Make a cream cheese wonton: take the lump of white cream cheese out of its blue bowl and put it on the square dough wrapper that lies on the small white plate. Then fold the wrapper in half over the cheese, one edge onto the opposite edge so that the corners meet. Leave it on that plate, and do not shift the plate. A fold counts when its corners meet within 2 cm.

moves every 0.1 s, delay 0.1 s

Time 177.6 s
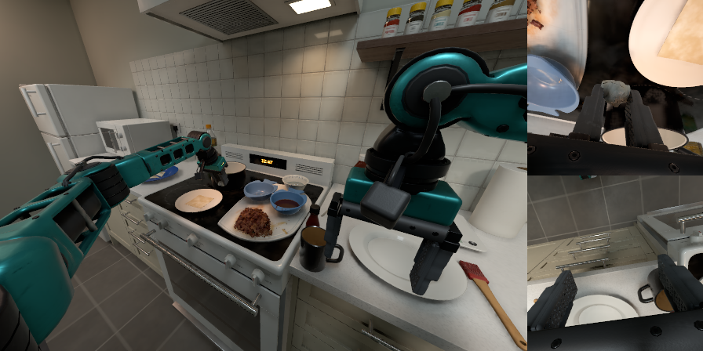C523 R539556295500600500414500551094e600510254 L456582417517589543407500537027e422541326

L450508490
L453511491
L456514492
L460514492
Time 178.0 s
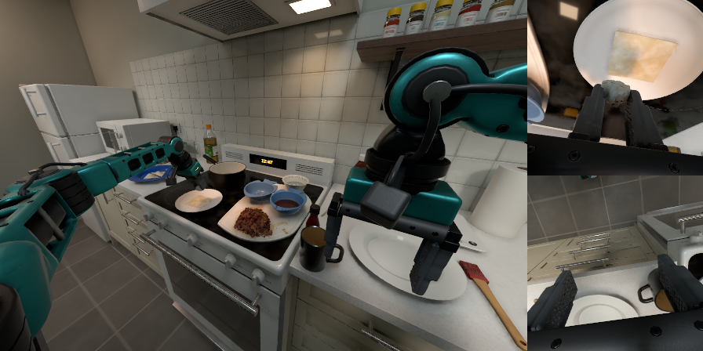C523 R539556295500600500414500551094e600510254 L435585413517589543407500537027e410542319

L469512494
L479508496
L489504498
hold
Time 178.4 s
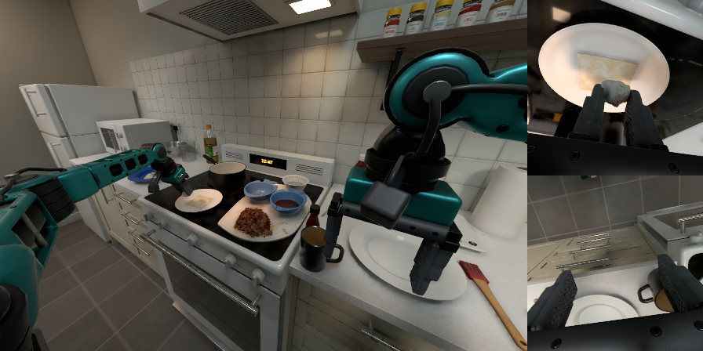C523 R539556295500600500414500551094e600510254 L423590410517589542407500537027e404542314

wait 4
L501500500
hold
hold
hold
L503506508501500500500
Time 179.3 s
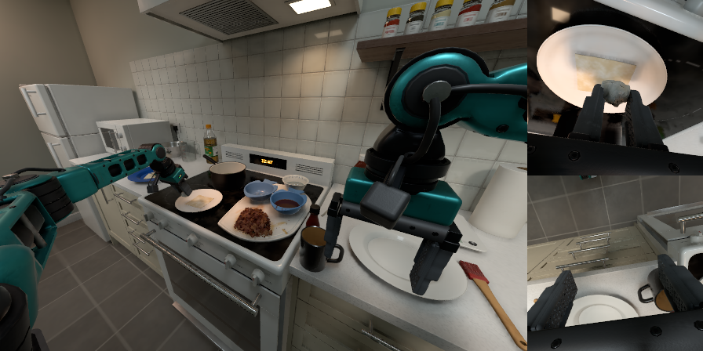C523 R539556295500600500414500551094e600510254 L422590410517589542407500537027e404542314

L507513516502500499500
L509517520503500499500
L508517522504500499500
L508518521503500499500
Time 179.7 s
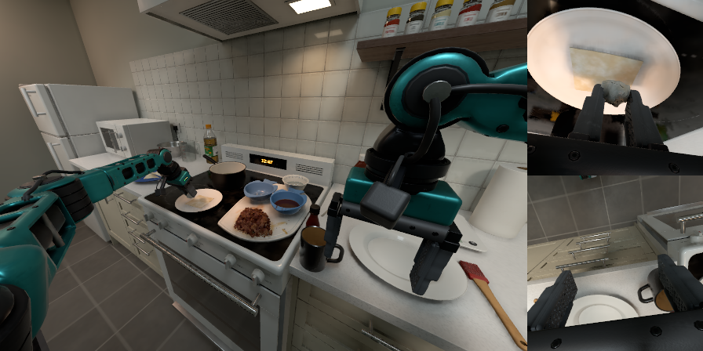C523 R539556295500600500414500551094e600510254 L425596417518587545407500538027e409545318

L507518517503501499500
L504516510
L501513504
L500507501
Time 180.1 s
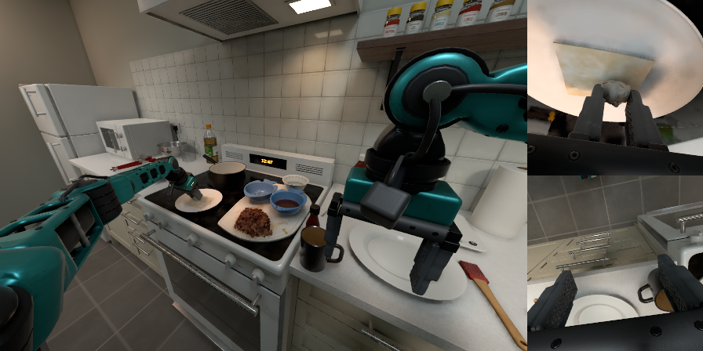C523 R539556295500600500414500551094e600510254 L428603423520585548408500538027e418549323

hold
hold
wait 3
L499500499
hold
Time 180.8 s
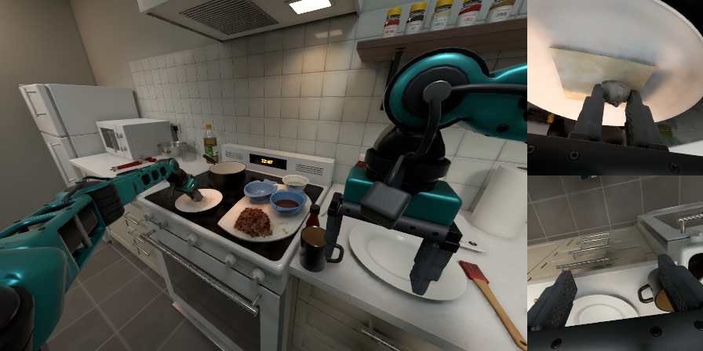C523 R539556295500600500414500551094e600510254 L428604424520585548408500538027e419550324

hold
hold
L500500500500500500513
hold
hold
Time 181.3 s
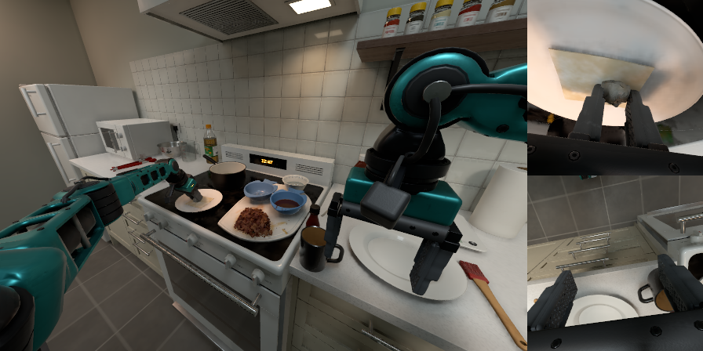C523 R539556295500600500414500551094e600510254 L427604423520585548408500538028e418550324

hold
hold
hold
L500491500
L501482499
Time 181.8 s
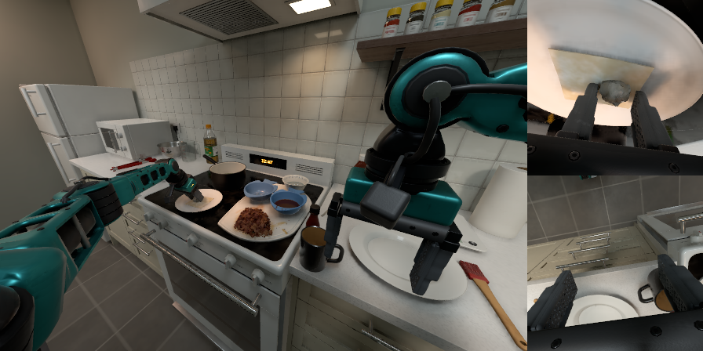C523 R539556295500600500414500551094e600510254 L427604423520585548408500538040e418550324

L502477494497500501500
L503477487493500503500
L506479480489500504500
L508483476487500505500
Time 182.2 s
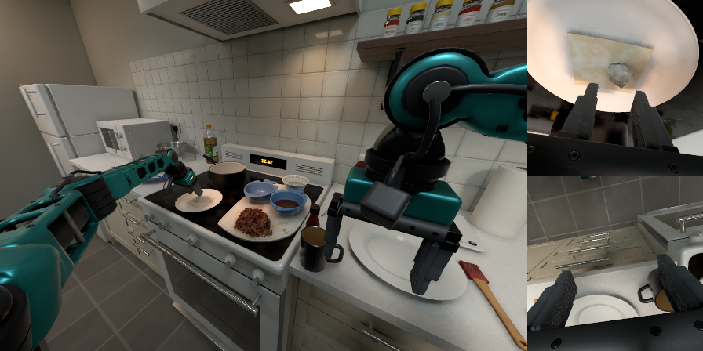C523 R539556295500600500414500551094e600510254 L428595421518588544408500538040e416546323

L506487479489499505500
L504491484491500504500
L503496492
L502499498
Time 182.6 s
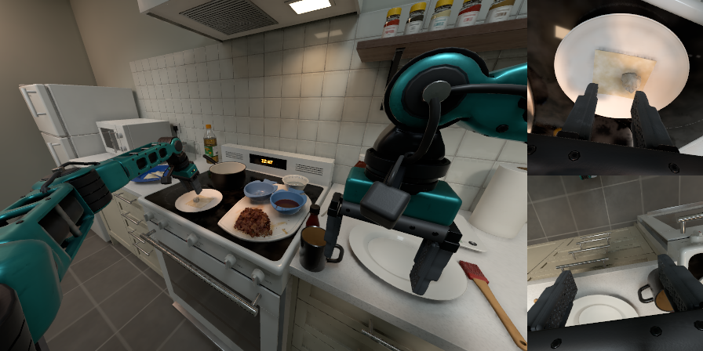C523 R539556295500600500414500551094e600510254 L431589412512595529407500538040e415542323

hold
hold
L497504507503500499503
L494509515506500498500
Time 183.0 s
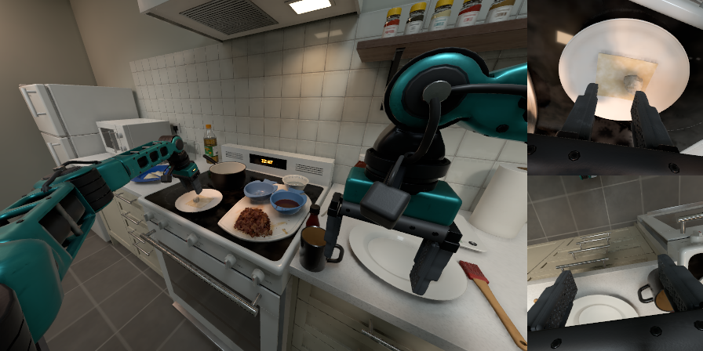C523 R539556295500600500414500551094e600510254 L431589412512595529408500538040e416542323

L492514521508500496500
L492516523509500496500
L494517518507500497500
L497517511505500498500
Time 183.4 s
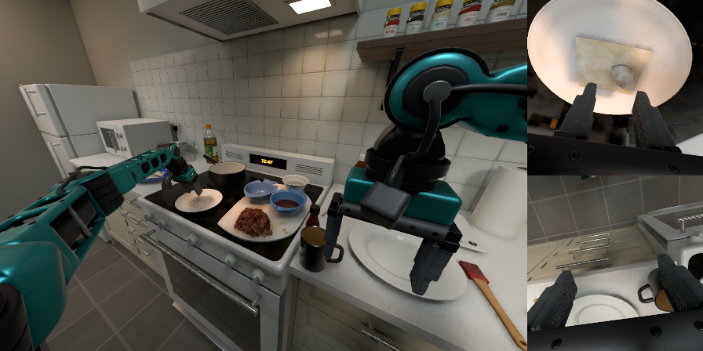C523 R539556295500600500414500551094e600510254 L428595420516590539408500538043e419545325

L498515506
L500514503
L501513501
L500511501
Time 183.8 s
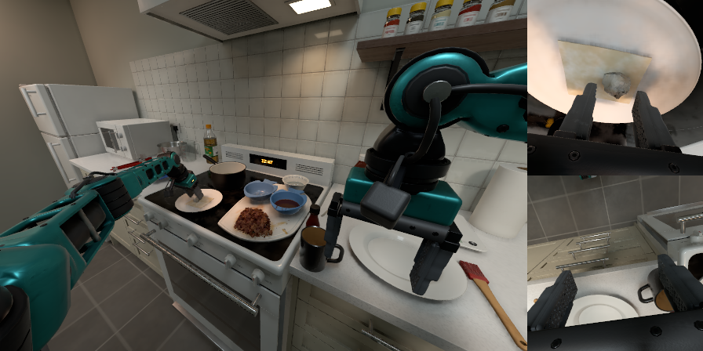C523 R539556295500600500414500551094e600510254 L427602423518589542408500538043e422548326

L500506501
L500502500
hold
hold
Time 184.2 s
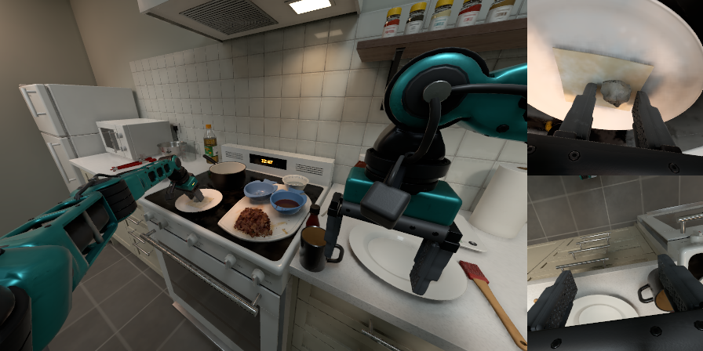C523 R539556295500600500414500551094e600510254 L427604423517589542408500538043e423549326

L500501500500500500497
L500501500500500500496
hold
L501500500500500500497
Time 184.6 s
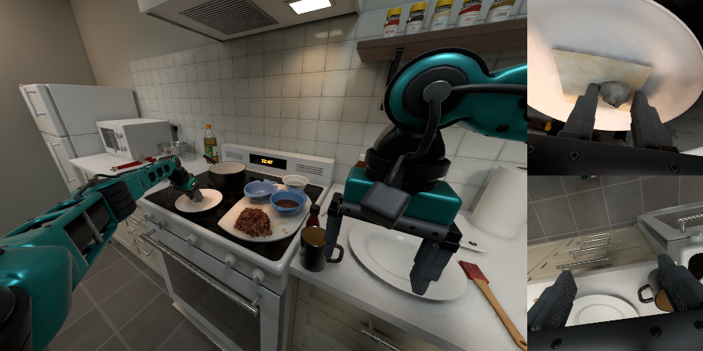C523 R539556295500600500414500551094e600510254 L427604423517589542408500538039e423549326

hold
L500500500500500500497
hold
L500500500500500500497
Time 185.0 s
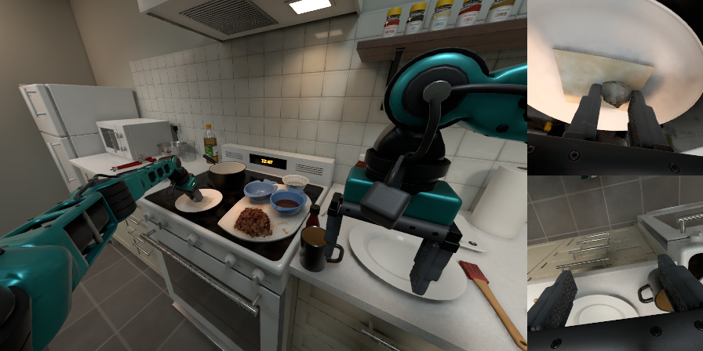C523 R539556295500600500414500551094e600510254 L427604423517589542408500538033e423549326

hold
L500500500500500500497
hold
L500500500500500500497
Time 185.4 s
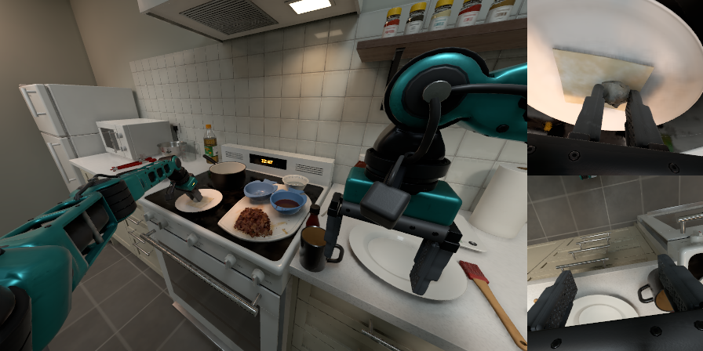C523 R539556295500600500414500551094e600510254 L427604423517589542408500538027e423549326

hold
hold
L499496500
L498492501
L497494502
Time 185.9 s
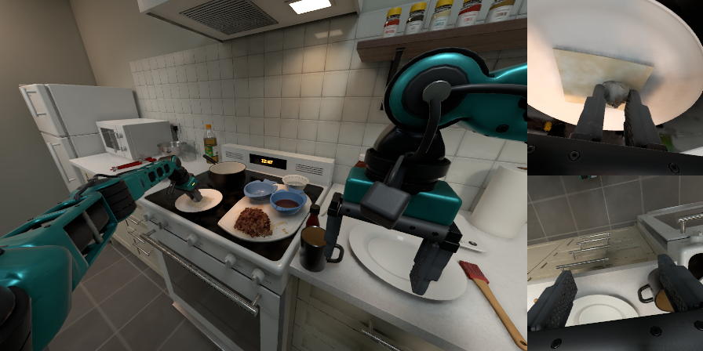C523 R539556295500600500414500551094e600510254 L427604423517589542408500538025e423549326

L496500503
L497505502
L499507501
L499505500
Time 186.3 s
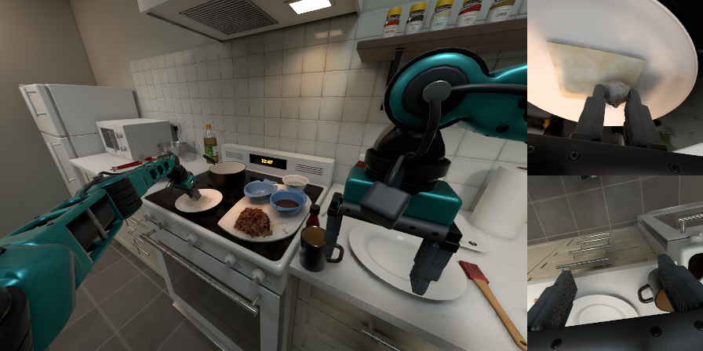C523 R539556295500600500414500551094e600510254 L426603424518589542408500538025e426549328

hold
hold
L500501500500500500515
hold
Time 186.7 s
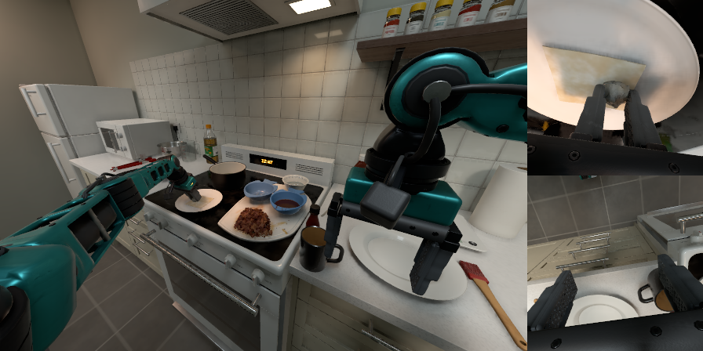C523 R539556295500600500414500551094e600510254 L426604424518589542408500538025e427549328

L500500500
hold
hold
hold
L500500500501500502500
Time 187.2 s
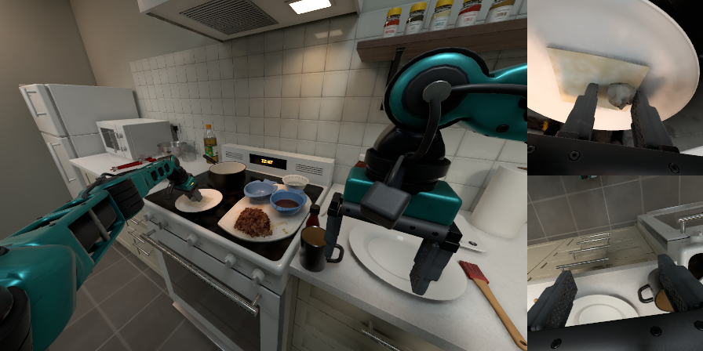C523 R539556295500600500414500551094e600510254 L426605424518589542408500538040e427549328

L500501500501500504500
hold
hold
hold
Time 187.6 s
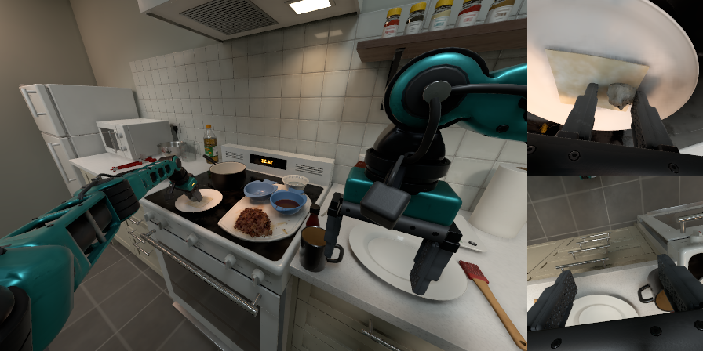C523 R539556295500600500414500551094e600510254 L426605424514589543408497538040e425549327

hold
hold
hold
L501501500
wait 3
L498501501500500499508
L497502502
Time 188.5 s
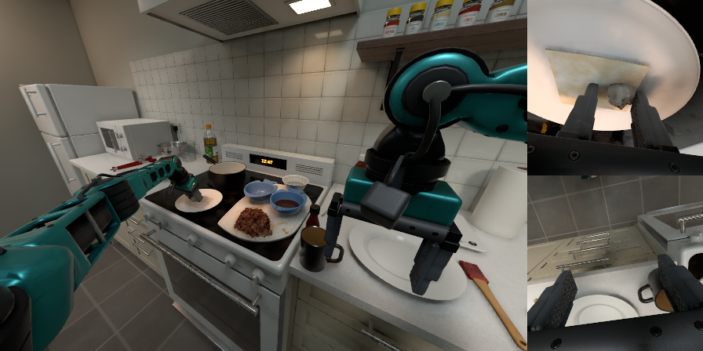C523 R539556295500600500414500551094e600510254 L426605424515589543408497538040e425549327

L498502501
L499502501
hold
hold
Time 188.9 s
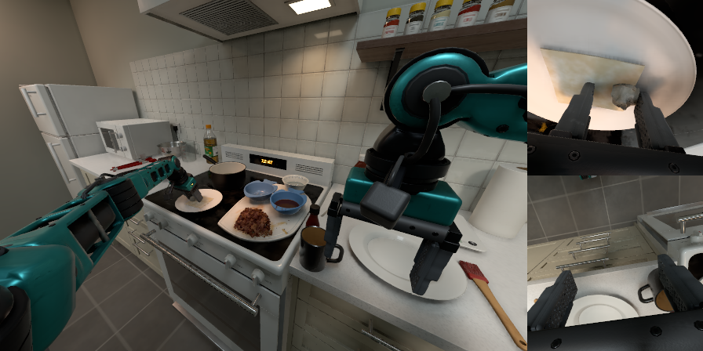C523 R539556295500600500414500551094e600510254 L425605424516589543408498538048e426549328

L501501500500500501487
L502501499501500502500
L503501499501500503500
L502501499e494496497
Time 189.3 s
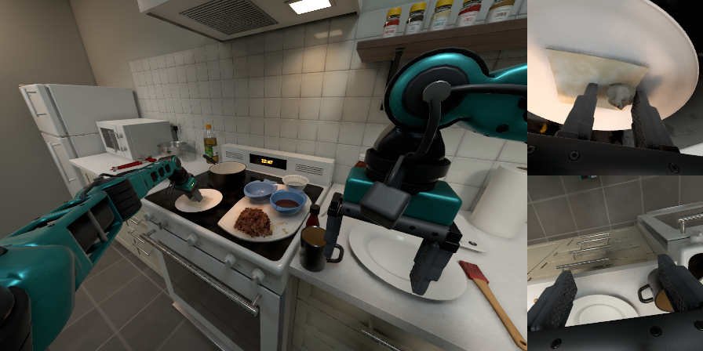C523 R539556295500600500414500551094e600510254 L426605424515589543408497538036e424549327

hold
hold
hold
L508466495
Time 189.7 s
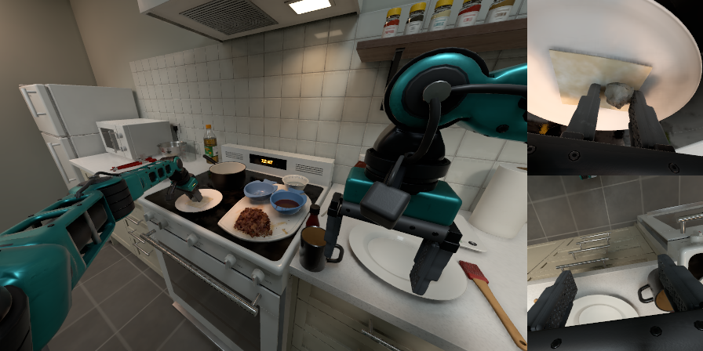C523 R539556295500600500414500551094e600510254 L426605424513589544408495538035e423548326

L516433488
L511446481497500500500
L504483478491500501500
L500504479489499501500
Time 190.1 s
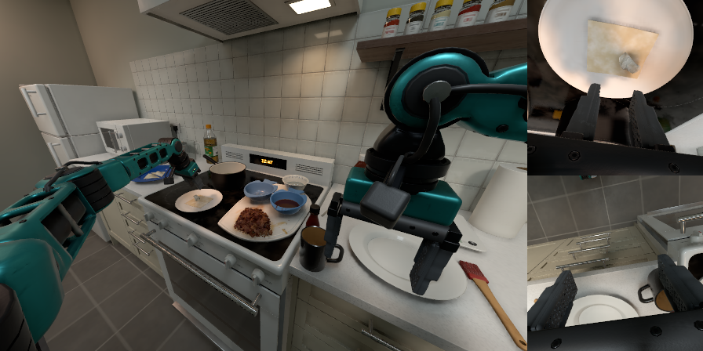C523 R539556295500600500414500551094e600510254 L431586419513590542408495538035e415542323

L500506480490499500500
L499503486493500500500
L499501495
hold
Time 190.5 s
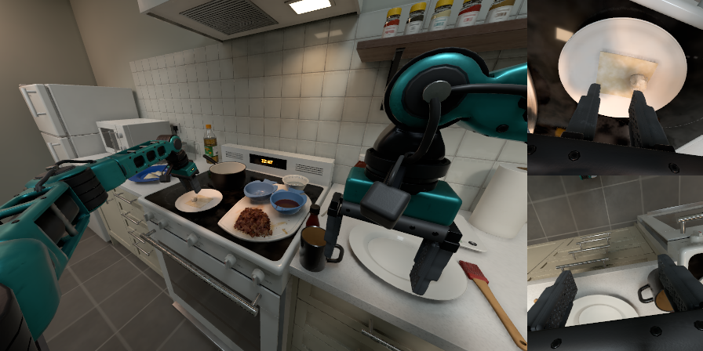C523 R539556295500600500414500551094e600510254 L431588411512595529408500538035e414541322

L500500500
L500500500500500500493
L503505503
L507511507
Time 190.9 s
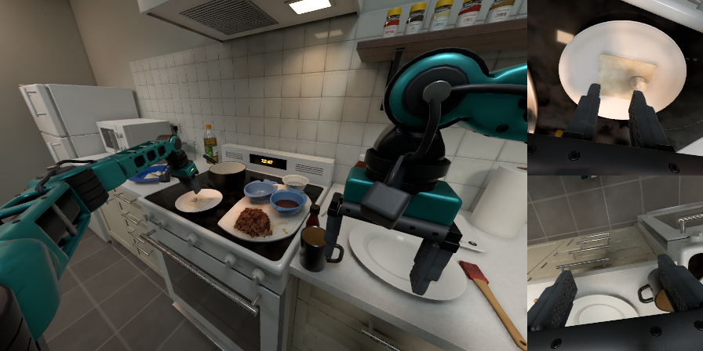C523 R539556295500600500414500551094e600510254 L431588411512595529408500538035e414541322

L512517511
L514521513501501500500
L513523513
L511523511
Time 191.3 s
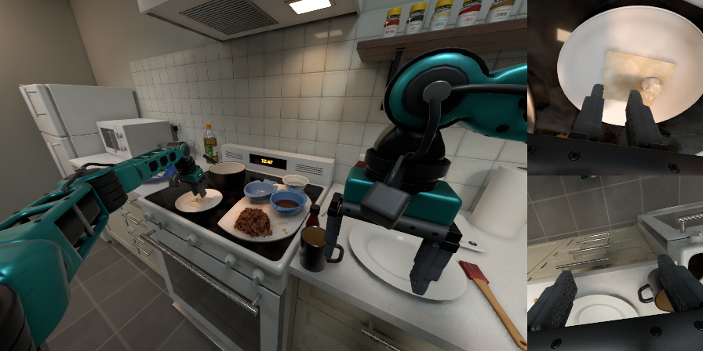C523 R539556295500600500414500551094e600510254 L436596415512595529408500539028e421544326

L507520506
L502516502
L499512501
L500508501
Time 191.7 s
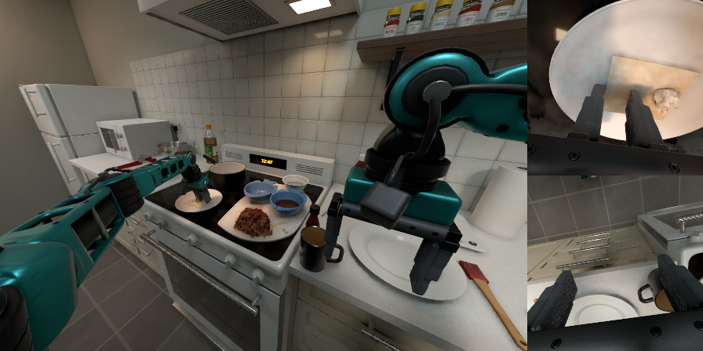C523 R539556295500600500414500551094e600510254 L438604418512595529408500539028e427547328

L501504500
hold
hold
L499502500500500500497
L498501500
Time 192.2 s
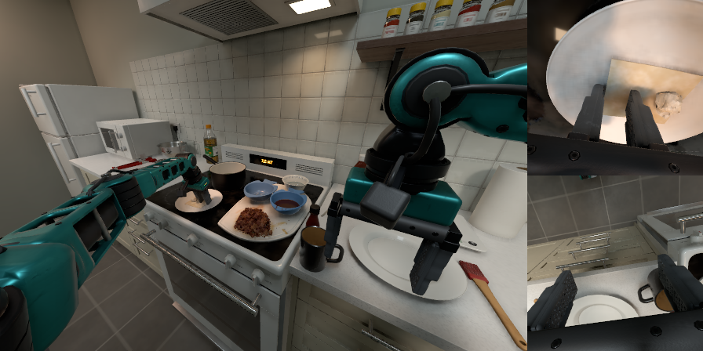C523 R539556295500600500414500551094e600510254 L438605418512595529408500539028e428548329

L497501501
L497501501
L498501501500500500497
hold
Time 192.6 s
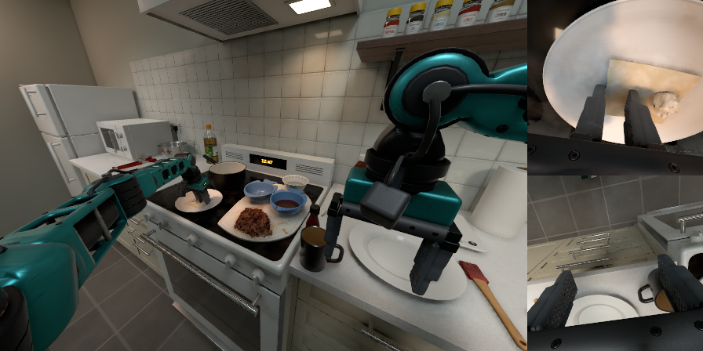C523 R539556295500600500414500551094e600510254 L437605418512595530408500539022e428548329

L498501501500500500497
L497501501
L498501501499500500497
L498501501
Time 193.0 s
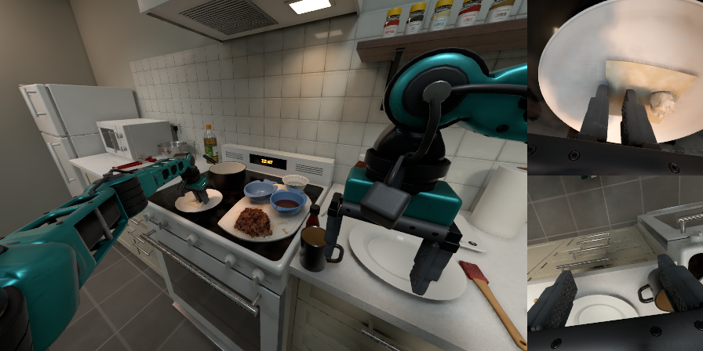C523 R539556295500600500414500551094e600510254 L436605419512595530408500539016e428548329

L499501501500500500497
L498501501
L498501501500500500497
L498501501
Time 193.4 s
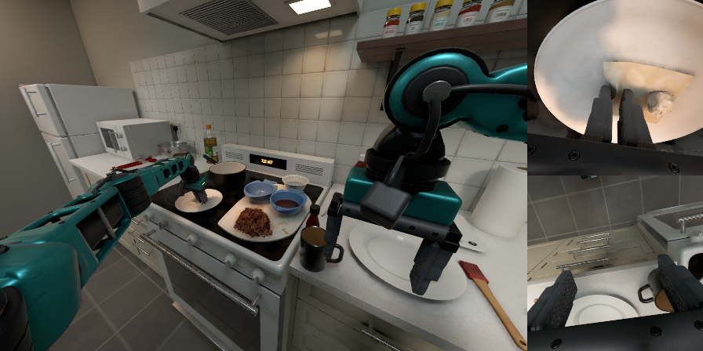C523 R539556295500600500414500551094e600510254 L436605419512595529408500539010e430548329

L499501501500500500497
hold
L500501500500500500497
hold
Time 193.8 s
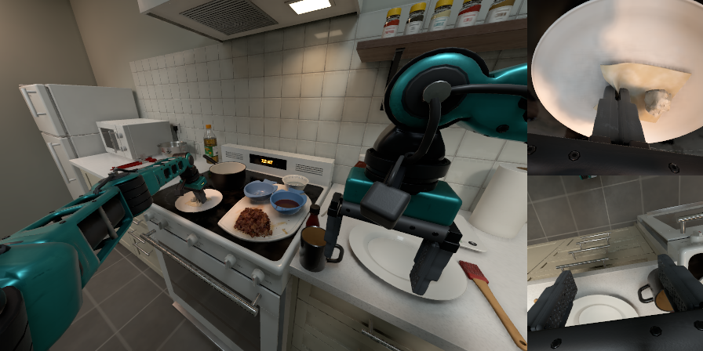C523 R539556295500600500414500551094e600510254 L435605419512595529408500539002e431548330

hold
L498494501
L496487502500500499500
L494484503502500499508
